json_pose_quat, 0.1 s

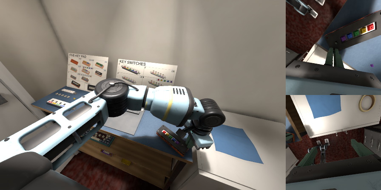R 415 -377 201, 0 0 -100, 0 -100 0, 110. L 463 -105 33, 0 0 -100, 91 42 0, 5. Base. Camera 194 28 471, 76 25 -60, 32 -95 0
{"right": {"position": [0.415, -0.377, 0.201], "rotation": [0.000, 1.000, 0.000, 0.000], "gripper": 0.110}, "left": {"position": [0.463, -0.105, 0.033], "rotation": [0.000, -0.540, -0.842, 0.000], "gripper": 0.005}, "base": [0.000, 0.000, 0.000]}

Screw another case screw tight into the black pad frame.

{"right": {"position": [0.415, -0.378, 0.200]}, "left": {"position": [0.463, -0.105, 0.032], "rotation": [0.000, -0.544, -0.839, 0.000], "gripper": 0.000}}
